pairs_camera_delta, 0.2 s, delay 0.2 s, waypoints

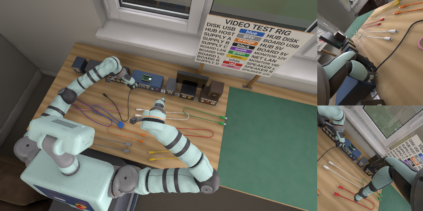R -2 30 784, 1 38 93, 26 -89 36, 81, tips 13 -10 103, 18 89 104, 3 90 105. L -167 -112 1122, 1 41 91, -94 -31 15, 5, tips 13 -30 104, 20 -47 105, 5 -48 106. Base. Camera 1792, -1 -38 -93

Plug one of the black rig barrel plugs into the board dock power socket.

R: position x=-1 y=-1 z=+1 rotation rx=-0.1 ry=+0.0 rz=+0.0 thumb thumb_x=+0 thumb_y=+0 thumb_z=+0 | L: position x=-2 y=-9 z=+3 rotation rx=+0.4 ry=-0.1 rz=-0.3 grip=-5 thumb thumb_x=+1 thumb_y=-19 thumb_z=-8 index index_x=-2 index_y=+10 index_z=-4 middle middle_x=+0 middle_y=+10 middle_z=-4 | base forward=+1 left=+0 turn_left=+0.0
